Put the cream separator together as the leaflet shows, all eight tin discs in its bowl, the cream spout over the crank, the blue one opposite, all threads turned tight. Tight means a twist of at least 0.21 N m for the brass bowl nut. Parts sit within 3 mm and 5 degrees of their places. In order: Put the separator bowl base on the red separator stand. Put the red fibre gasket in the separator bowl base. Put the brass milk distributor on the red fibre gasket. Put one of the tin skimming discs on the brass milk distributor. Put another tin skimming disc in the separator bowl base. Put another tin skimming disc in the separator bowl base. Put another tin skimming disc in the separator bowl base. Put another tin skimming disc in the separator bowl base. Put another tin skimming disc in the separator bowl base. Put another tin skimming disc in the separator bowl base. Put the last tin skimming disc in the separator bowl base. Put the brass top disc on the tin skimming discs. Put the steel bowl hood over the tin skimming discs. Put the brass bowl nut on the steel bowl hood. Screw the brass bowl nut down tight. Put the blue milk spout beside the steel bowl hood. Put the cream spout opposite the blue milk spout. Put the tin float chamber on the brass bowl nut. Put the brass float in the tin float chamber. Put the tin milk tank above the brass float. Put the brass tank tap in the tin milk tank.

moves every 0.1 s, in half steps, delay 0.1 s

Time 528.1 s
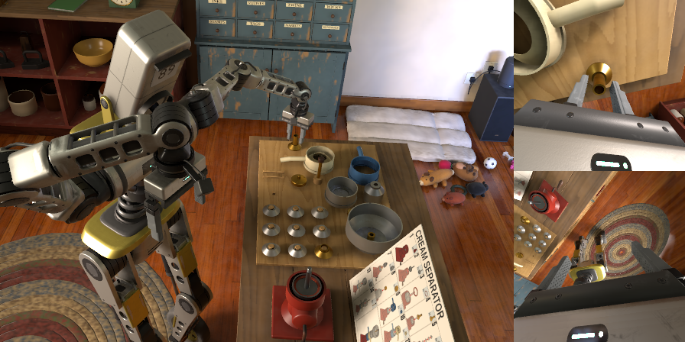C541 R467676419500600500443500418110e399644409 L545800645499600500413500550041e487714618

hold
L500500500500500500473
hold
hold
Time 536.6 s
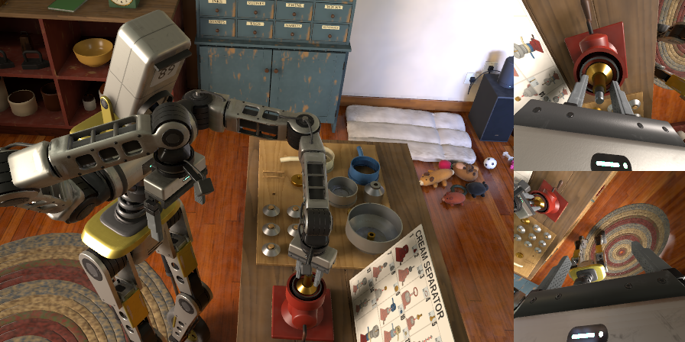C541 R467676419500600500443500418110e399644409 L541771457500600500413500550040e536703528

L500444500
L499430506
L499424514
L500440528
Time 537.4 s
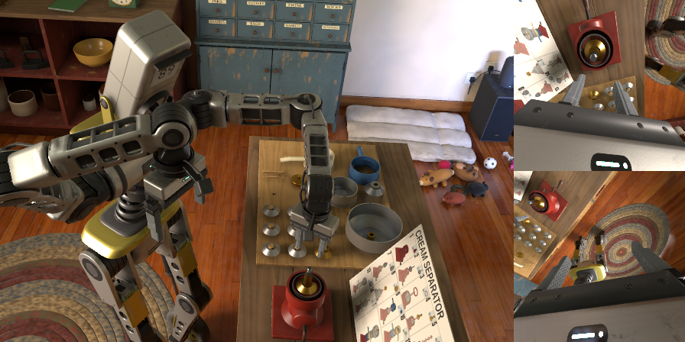C541 R466676419500600500443500418110e399644409 L540753469500600500413500550065e537694539

L498560587
L499566584
L499568581
L498570579
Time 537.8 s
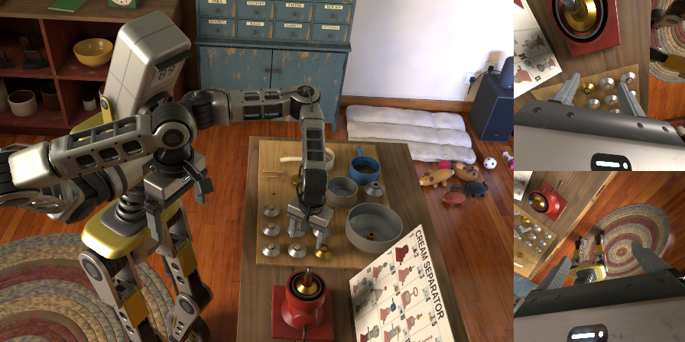C541 R467676419500600500443500418110e399644409 L540766487500600500413500550068e538698556

L498574577
L500576572
L499578568
L499574555
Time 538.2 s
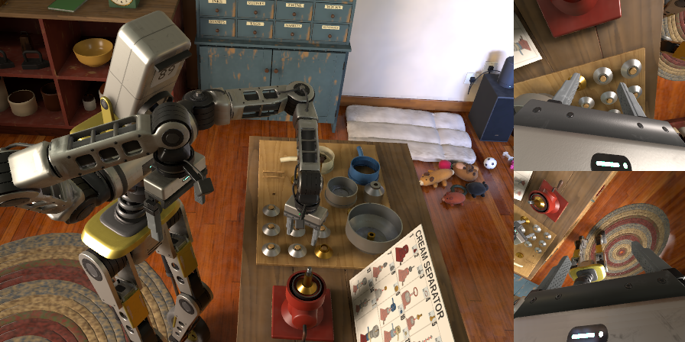C541 R466676419500600500443500418110e399644409 L540782503500600500413500550068e535704570

L499566537e493514516
L501554520
L501540507
L500524500
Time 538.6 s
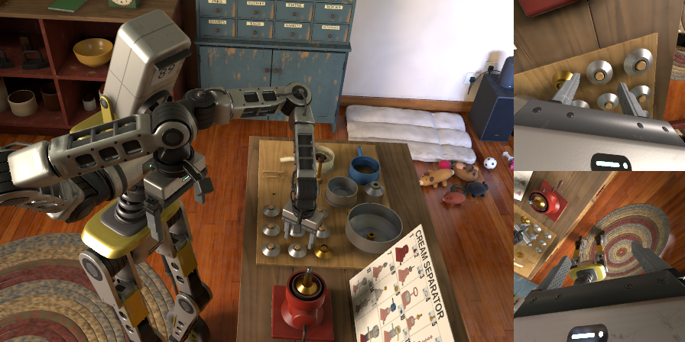C541 R466676419500600500443500418110e399643409 L540795510499600500413499550068e533708575

hold
hold
L500500500
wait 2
L500508500
L500520500
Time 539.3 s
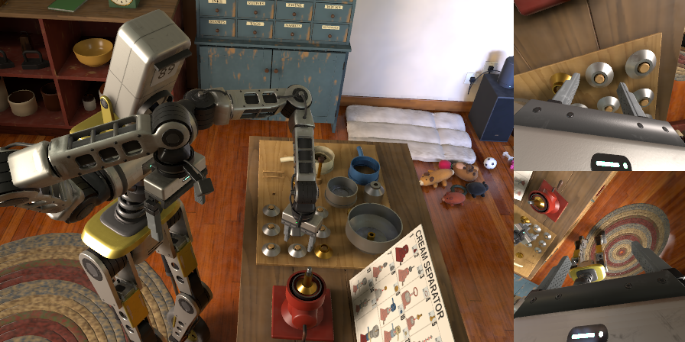C541 R466676419500600500443500418110e399644409 L540797510500600500413500550068e533710574

L500530500
L500534500
L500526500
L500516500
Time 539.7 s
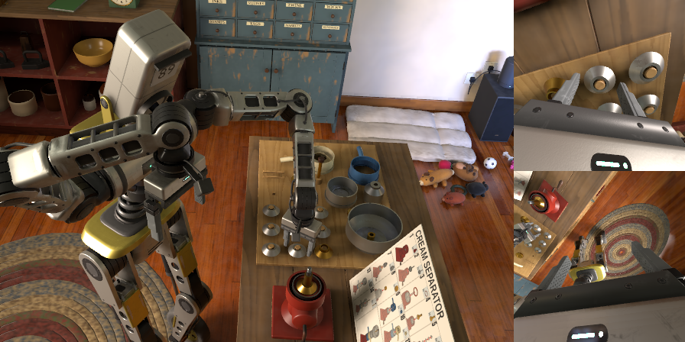C541 R466676419500600500443500418110e399644409 L540804510499600500413500550068e533712572

L500508500
L500504500
hold
L500500500499500498486
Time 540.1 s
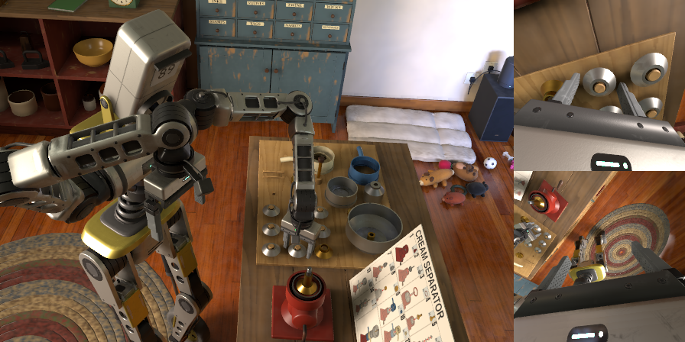C541 R466676419500600500443500418110e399644409 L540805510500600500413500550068e533713572

hold
hold
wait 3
L500488500
L500474500
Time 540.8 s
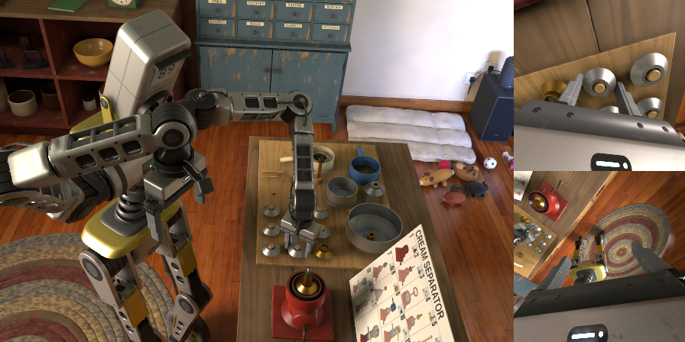C541 R466676419500600500443500418110e399644409 L540805510500600500413500550058e533713572

L500450497
L499432493
L499416477
L501408460
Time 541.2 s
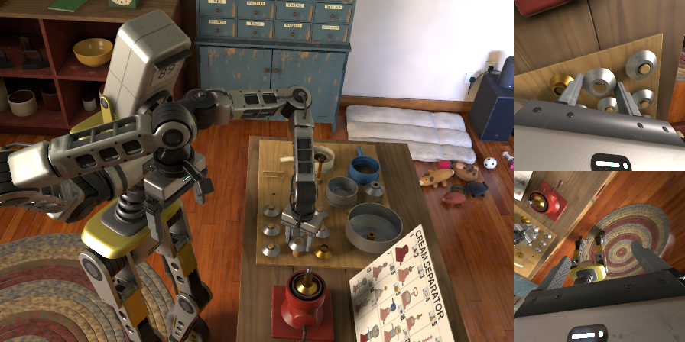C541 R466676419500600500443500418110e399644409 L540796509500600499413501550058e533709575

L501410445e515466462
L501416432e520462445
L502422423e518470436
L501426419e516476430
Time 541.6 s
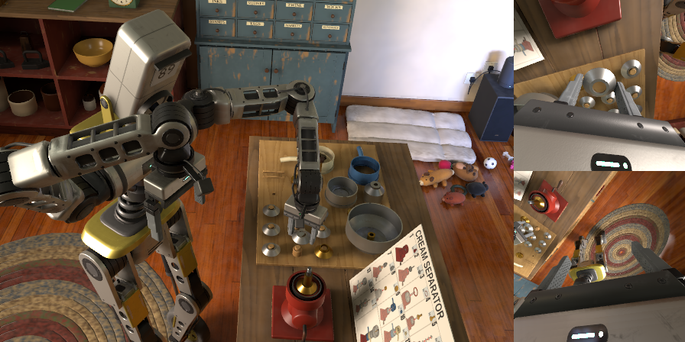C541 R466676419500600500443500418110e399644409 L540777498500600500413500550058e535702568

L500432415e512474426
L500436412
L501440409
L502444408
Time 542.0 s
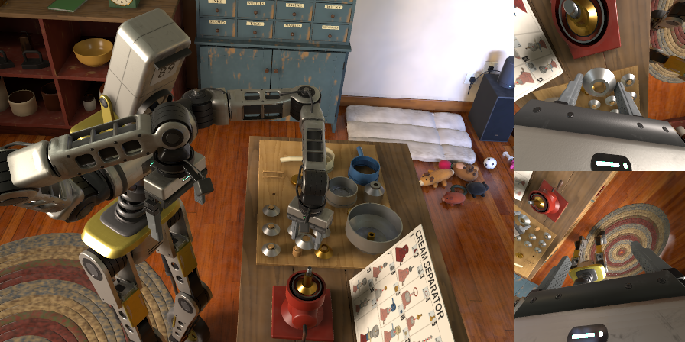C541 R466676419500600500443500418110e398643409 L540762481500600500413500550058e538697552

L502458413
L501478422
L500508443
L502534465
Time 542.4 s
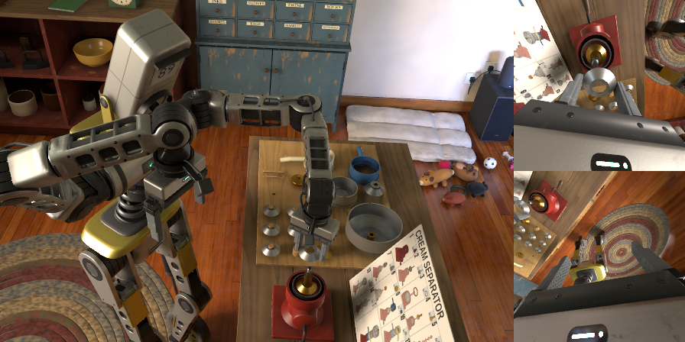C541 R466676419500600500443500418110e398643409 L540753462500600500413500550058e537693534

L502556483
L501562494
L500552500
L500534500
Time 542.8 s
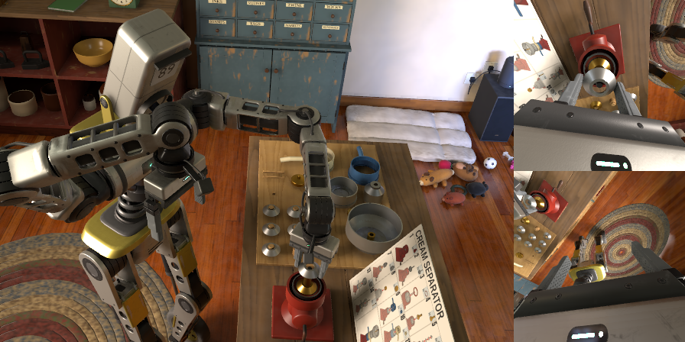C541 R467676419500600500443500418110e398643409 L541763457500600500413500550058e536699529

L500518500
hold
hold
hold
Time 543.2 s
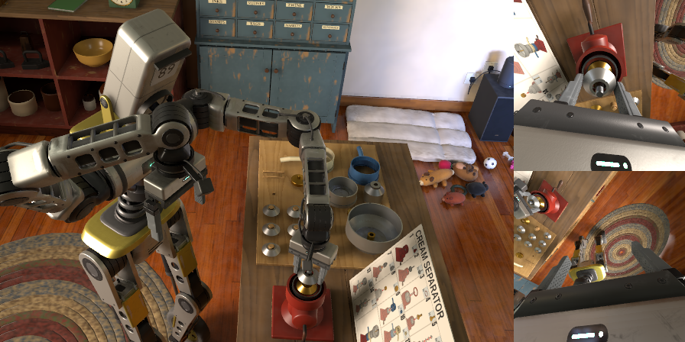C541 R466676419500600500443500418110e398643409 L541767457500600500413500550058e536701528

hold
L500502500
L498506501
L498512501
L500518500
L502530499
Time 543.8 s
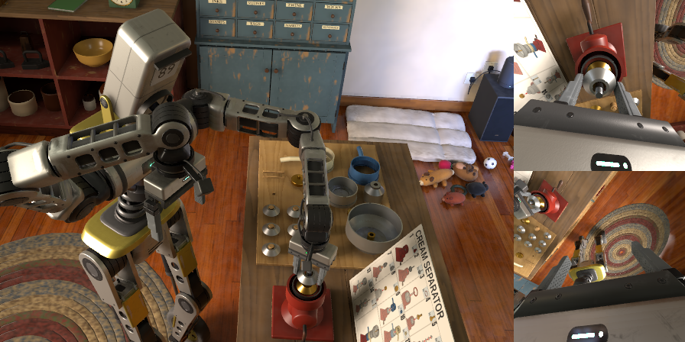C541 R466676419500600500443500418110e398643409 L540769457500600500413500550058e536702529

L500538500
L500534500
L500524500
L500514500
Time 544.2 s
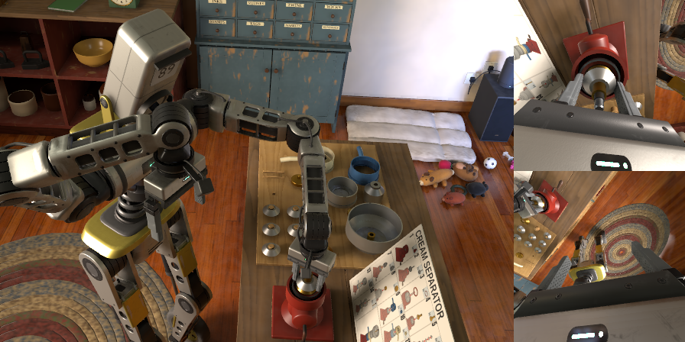C541 R467676419500600500443500418110e398643409 L540775457500600500413500550058e535705528

hold
L500500500
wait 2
L500500500500498500510
hold
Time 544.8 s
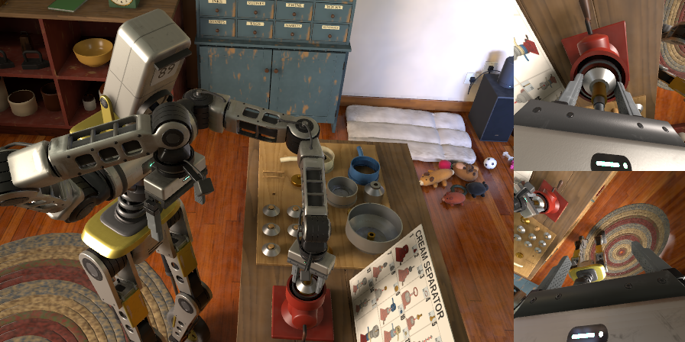C541 R466676419500600500443500418110e398643409 L540777457500600500413500550058e535706528

L500500500500500500500
hold
L500494500
L500482500
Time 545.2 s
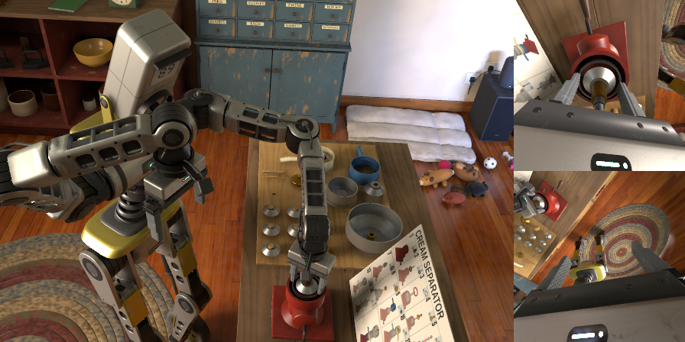C541 R466676419500600500443500418110e398643409 L540777457500600500413500549068e535706528

L501472507
L504466520
L507470543
L504488571e514482568
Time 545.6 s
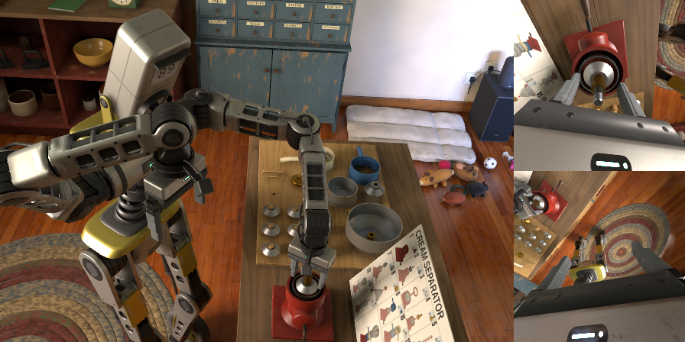C541 R466676419500600500443500418110e398643409 L541772459500600500413500549068e536703530

L495508592
L487520601
L477528601
L467536599
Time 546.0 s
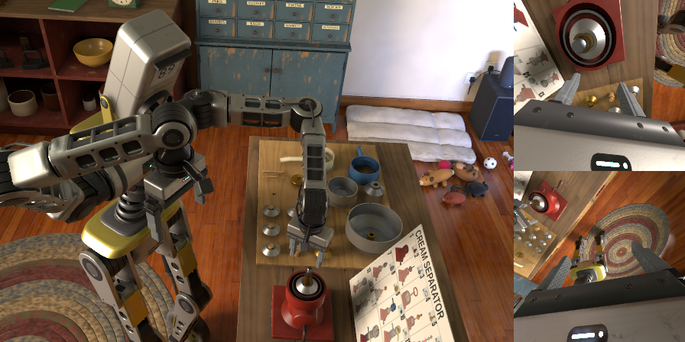C541 R466676419500600500443500418110e399643409 L540772477500600499413501549068e538701548

L458540594
L451542589
L448546581
L443550572
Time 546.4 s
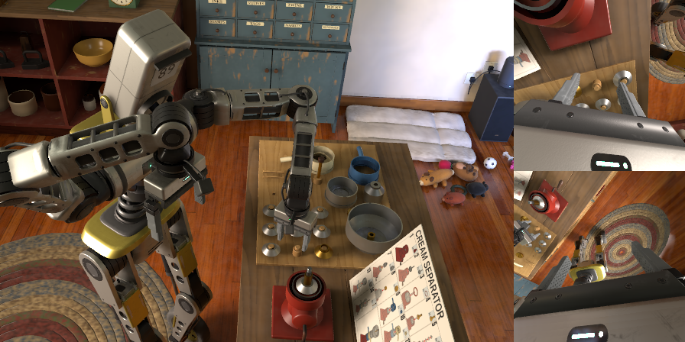C541 R466676419500600500443500418110e399643409 L532780497500600499413501549068e536704567

L446554557
L458554537e493516514
L475550520
L489538506
